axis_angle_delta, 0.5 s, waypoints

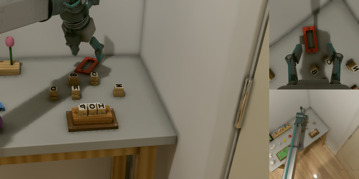R 726 762 60, 27 40 -88, 83 -56 0, 64. Camera 587 -300 605, 22 82 -52, 97 -21 7

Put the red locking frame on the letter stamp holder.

position: 0.4 3.0 -4.2; rotation: 0.17 -0.18 0.97 5.6
